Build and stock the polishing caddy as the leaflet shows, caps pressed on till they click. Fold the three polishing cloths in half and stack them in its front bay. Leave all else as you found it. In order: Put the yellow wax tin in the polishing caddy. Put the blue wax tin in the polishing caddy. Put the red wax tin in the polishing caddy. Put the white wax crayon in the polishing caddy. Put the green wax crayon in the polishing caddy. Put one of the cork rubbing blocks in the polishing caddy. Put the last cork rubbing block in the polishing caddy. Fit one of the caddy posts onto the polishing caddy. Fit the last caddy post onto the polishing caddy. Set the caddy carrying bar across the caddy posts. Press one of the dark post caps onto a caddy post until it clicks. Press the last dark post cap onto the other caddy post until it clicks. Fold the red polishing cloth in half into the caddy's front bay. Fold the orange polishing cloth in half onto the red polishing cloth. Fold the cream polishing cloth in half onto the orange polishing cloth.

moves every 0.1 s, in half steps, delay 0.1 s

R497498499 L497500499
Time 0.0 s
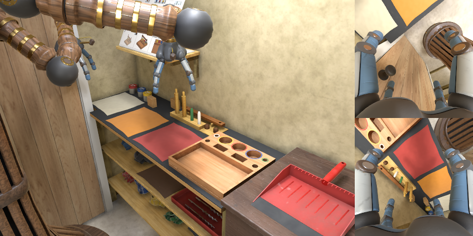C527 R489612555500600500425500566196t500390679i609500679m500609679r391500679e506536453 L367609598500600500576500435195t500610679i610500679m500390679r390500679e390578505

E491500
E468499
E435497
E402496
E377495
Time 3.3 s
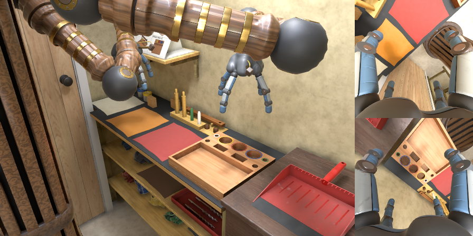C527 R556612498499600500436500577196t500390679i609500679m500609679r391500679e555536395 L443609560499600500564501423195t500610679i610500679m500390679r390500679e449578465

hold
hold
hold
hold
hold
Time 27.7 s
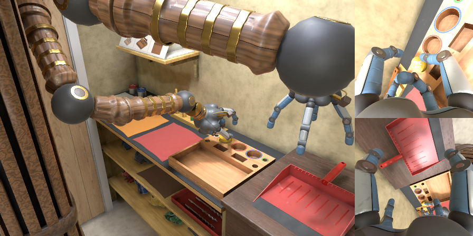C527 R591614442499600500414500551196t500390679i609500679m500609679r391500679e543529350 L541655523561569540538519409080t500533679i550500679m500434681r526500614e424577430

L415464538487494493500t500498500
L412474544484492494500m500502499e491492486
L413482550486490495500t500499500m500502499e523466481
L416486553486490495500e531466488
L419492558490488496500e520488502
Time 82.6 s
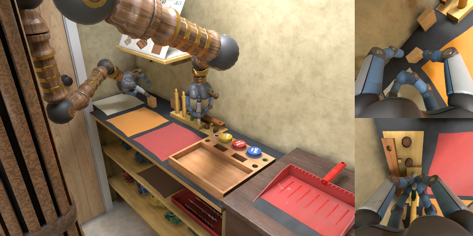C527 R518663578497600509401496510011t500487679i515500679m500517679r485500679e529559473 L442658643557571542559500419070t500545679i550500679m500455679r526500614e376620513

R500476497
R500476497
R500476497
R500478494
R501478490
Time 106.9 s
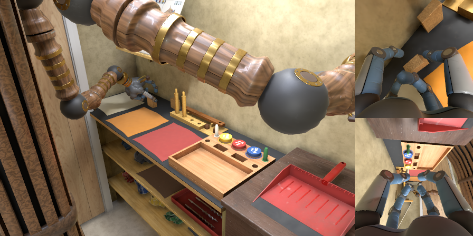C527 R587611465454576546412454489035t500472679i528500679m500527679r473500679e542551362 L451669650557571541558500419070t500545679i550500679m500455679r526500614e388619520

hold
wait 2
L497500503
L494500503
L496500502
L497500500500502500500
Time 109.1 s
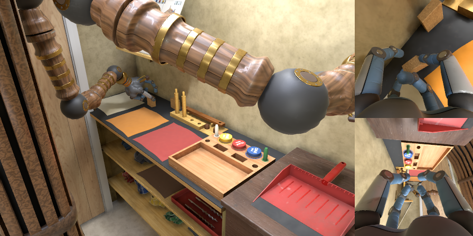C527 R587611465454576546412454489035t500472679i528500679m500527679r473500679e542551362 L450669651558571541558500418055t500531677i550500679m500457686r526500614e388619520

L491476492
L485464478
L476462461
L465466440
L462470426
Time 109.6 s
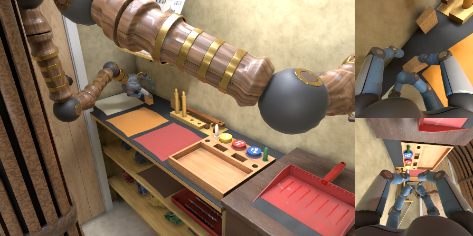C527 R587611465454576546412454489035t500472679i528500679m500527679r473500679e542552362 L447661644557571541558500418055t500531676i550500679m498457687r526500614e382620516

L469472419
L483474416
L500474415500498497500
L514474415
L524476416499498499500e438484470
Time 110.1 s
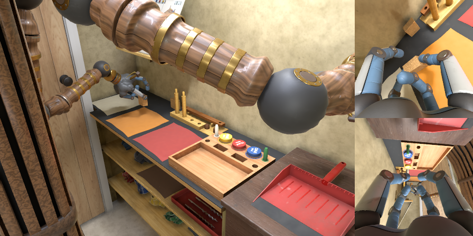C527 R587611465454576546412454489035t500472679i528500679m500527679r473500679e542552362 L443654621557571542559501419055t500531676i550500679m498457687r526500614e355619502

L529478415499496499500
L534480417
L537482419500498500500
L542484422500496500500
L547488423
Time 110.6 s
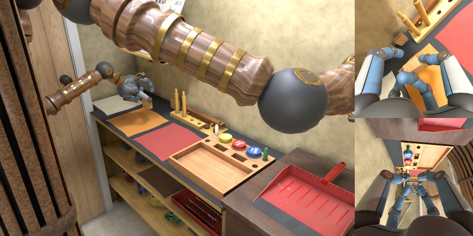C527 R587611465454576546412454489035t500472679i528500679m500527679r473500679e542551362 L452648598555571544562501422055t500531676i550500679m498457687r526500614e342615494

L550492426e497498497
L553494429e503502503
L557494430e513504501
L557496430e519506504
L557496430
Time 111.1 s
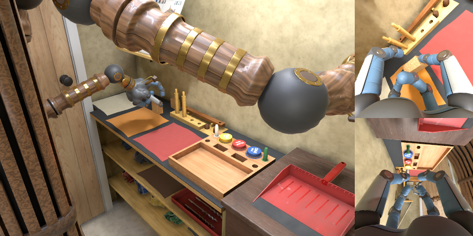C527 R587611465454576546412454489035t500472679i528500679m500527679r473500679e542551362 L467646578555571545563500422055t500531676i550500679m498457687r526500614e341615492

L555496429
L555496429
L557496430
L557498430
L557498430
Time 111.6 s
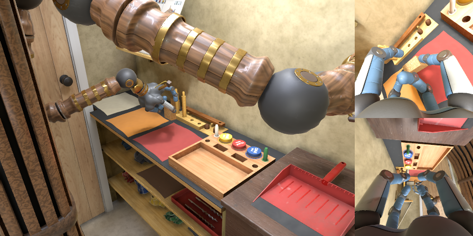C527 R587611465454576546412454489035t500472679i528500679m500527679r473500679e542551362 L484645559555571545563501422055t500531676i550500679m498457687r526500614e347617493

L557498430
L558496431
L557498430
L557496430
L557498433
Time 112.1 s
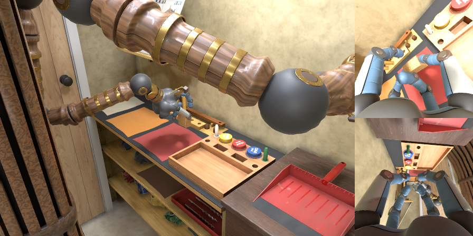C527 R587611465454576546412454489035t500472679i528500679m500527679r473500679e542551362 L500645539555571545563501422055t500531676i550500679m498457687r526500614e359619496

L558498434
L561500434
L566504438
L569510444
L569514449
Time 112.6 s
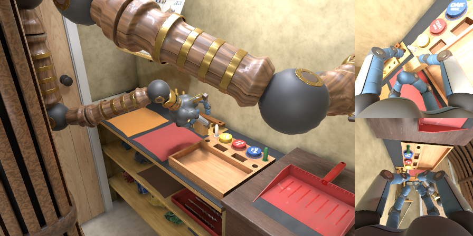C527 R587611465455576546412454489035t500472679i528500679m500527679r473500679e542551362 L518646521555570545563501422055t500531676i550500679m498457687r526500614e376621500

L562518457
L552522464
L536526476
L519528485
L508526491
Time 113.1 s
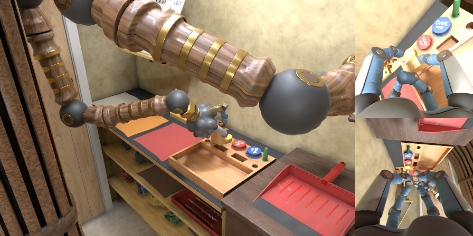C527 R587611465454576546412454489035t500472679i528500679m500527679r473500679e542551362 L533653512555571545563501422055t500531676i550500679m498457687r526500614e393619503

L504516496
L501506499
hold
hold
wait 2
L497500500503498500500
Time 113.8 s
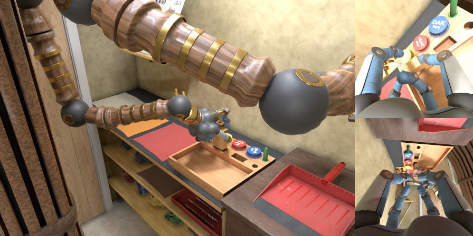C527 R587611465454576546412454489035t500472679i528500679m500527679r473500679e542551362 L534656511555571544563500422055t500531676i550500679m498457687r526500614e394619503

L500502500506494503500
L501504499509492503500
L503502497509494503500
L500502497507494501500
L500500500507494501500
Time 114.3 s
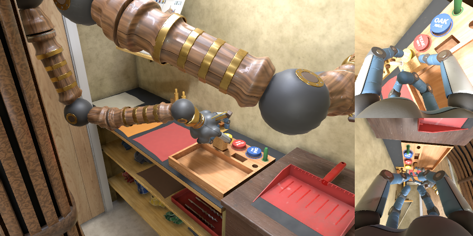C527 R587611465454576546412454489035t500472679i528500679m500527679r473500679e542551362 L535657511552569551566506425055t500531676i550500679m498457687r526500614e398618503

L499504499509492503500
L501502499509494503500
L501500499504496501500
hold
hold
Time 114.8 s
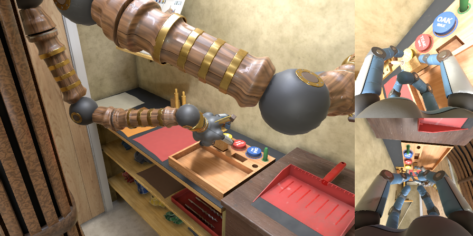C527 R587611465454576546412454489035t500472679i528500679m500527679r473500679e542551362 L536658511547566558570512430055t500531676i550500679m498457687r526500614e403617503

hold
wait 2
L497502500
L497506500
L497508500
L496510502
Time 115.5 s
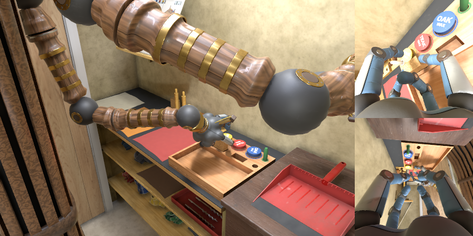C527 R587611465454576546412454489035t500472679i528500679m500527679r473500679e542551362 L536659511547566558570511430055t500531676i550500679m498457687r526500614e403617503

L496512502
L496512502
L496510502
L497496503
hold
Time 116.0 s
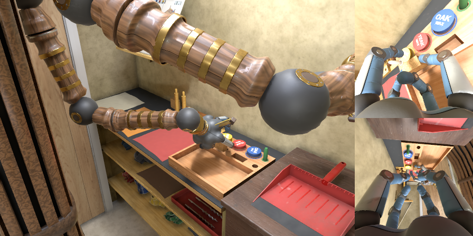C527 R587611465454576546412454489035t500472679i528500679m500527679r473500679e542551362 L536661510548566558570512430055t500531676i550500679m501457686r526500614e403617503

hold
hold
hold
L497500500
L497498500499500499500
L497496500497500494500
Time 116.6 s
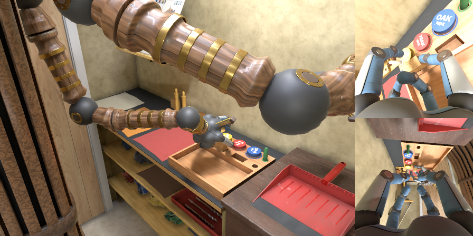C527 R587611465454576546412454489035t500472679i528500679m500527679r473500679e542551362 L536660511547566558570511430055t500531676i550500679m499457687r526500614e403617503

L496496499494500492500
L497496497493502493500
L499496499493502493500
L499500501494500495500
L497506503496500496500
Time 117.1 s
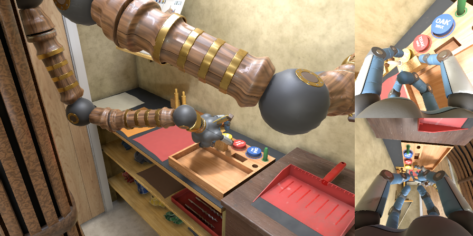C527 R587611465454576546412454489035t500472679i528500679m500527679r473500679e542551362 L536659510552567554570503429055t500531676i550500679m499457687r526500614e399618503

L496510502497500497500
L494512503497500497500
L497496503500500500500
hold
hold
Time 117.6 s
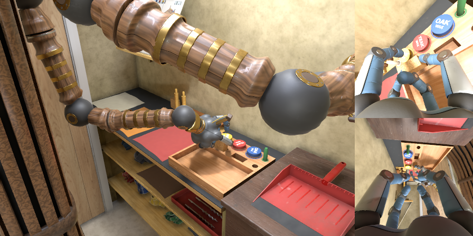C527 R587611465454576546412454489035t500472679i528500679m500527679r473500679e542551362 L536660510552567553570502429055t500532677i550500679m499457687r526500614e398618503

L496500502499500499500
hold
L497498500
L497498500
hold
L497496500500502497500
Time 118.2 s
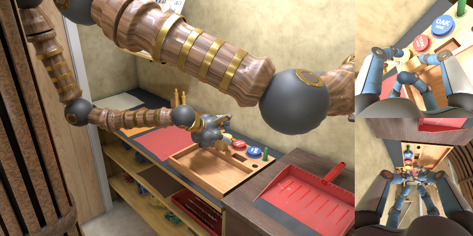C527 R587611465454576546412454489035t500472679i528500679m500527679r473500679e542551362 L535660510553567553570501429055t500532677i550500679m499457687r526500614e398618503

L499496499
hold
L499498499499500499500
hold
hold
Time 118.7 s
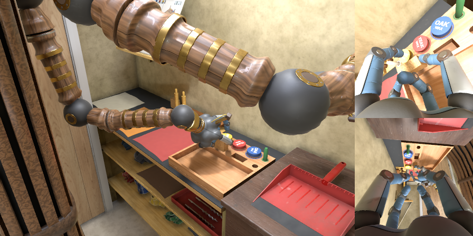C527 R587611465454576546412454489035t500472679i528500679m500527679r473500679e542551362 L536660510554566552569499428055t500531677i550500679m498457687r526500614e397618503

hold
L499498501
hold
L497498503
L497500503500500497500
L496502502498500496500
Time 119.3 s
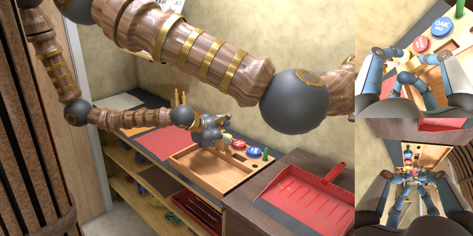C527 R587611465454576546412454489035t500472679i528500679m500527679r473500679e542551362 L536660510554566552569499428055t500531677i550500679m498457687r526500614e397618503

L496504502497500497500
L496504502497500497500
L496506502497500497500
L494508500
L497510500
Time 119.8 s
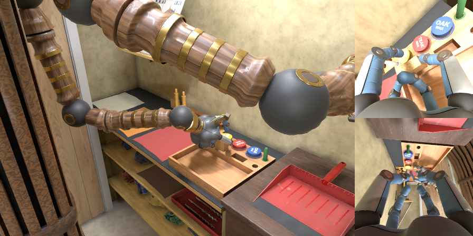C527 R587611465454576546412454489035t500472679i528500679m500527679r473500679e542551362 L536661511556566550570496428055t500531677i550500679m498457687r526500614e395619503

L497510500
L497508500
L497508500
L497510500
L497508500
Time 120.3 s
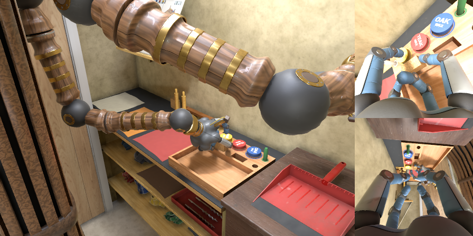C527 R587611465454576546412454489035t500472679i528500679m500527679r473500679e542551362 L536664511556566550569496428055t500531677i550500679m498457687r526500614e395619503

L497508500
hold
Lt500504503
L497500500t500506504
Lt500508505
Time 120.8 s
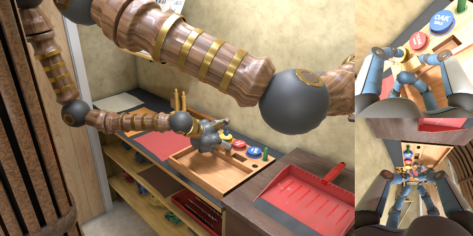C527 R587611465454576546412454489035t500472679i528500679m500527679r473500679e542551362 L535666511556566550569496428056t500532677i550500679m499457687r526500614e395619503

hold
Lt500500501
Lt500496498
Lm498508498
Lt500493495m497509498
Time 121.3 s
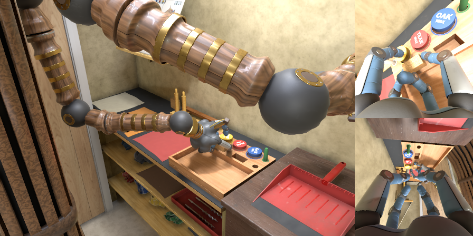C527 R587611465454576546412454489035t500472679i528500679m500527679r473500679e542551362 L535666511556566550570496428058t500539682i550500679m500462686r526500614e395619503

Lt500491494
Lt500490493
Lt500503496i491500500m500493500
Lt500510497m501493499
Lt500512499i491500500
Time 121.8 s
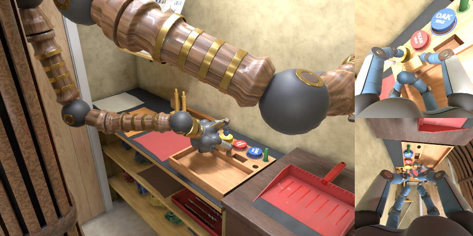C527 R587611465454576546412454489035t500472679i528500679m500527679r473500679e542551362 L535666511556566551570496428057t500536677i548500679m499460686r526500614e395619503

L499498501499500499500t500513503m501493499
Lt500504504i498500500m500493499
Lt500498503m500493499
Lt500495501m500493499
Lm500495498
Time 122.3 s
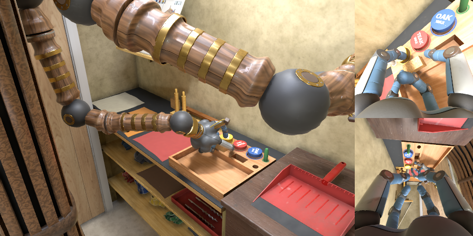C527 R587611465454576546412454489035t500472679i528500679m500527679r473500679e542551362 L536666511556566550570495428079t500549679i540500679m500450684r526500614e395619503

Lt500498500
Lm500499498
Lm500502498
Lm500503498
Lm500504498
Lm500503498
L494486500
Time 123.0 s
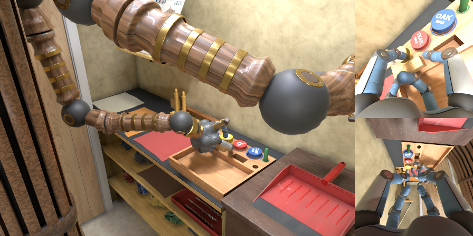C527 R587611465454576546412454489035t500472679i528500679m500527679r473500679e542551362 L536666511556566550570495428077t500545679i540500679m500449680r526500614e395619503

L493470499
L489452498
L483440498
L461442516501502501500
L436452539501506501500
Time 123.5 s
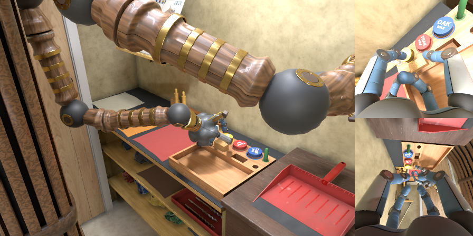C527 R587611465454576546412454489035t500472679i528500679m500527679r473500679e542551362 L534657510556566550569495428075t500545679i540500679m500451679r526500614e393619503

L421466552501506501500
L419474561503506503500
L423484565503506503500
L426490571503506503500
L429496573503504503500
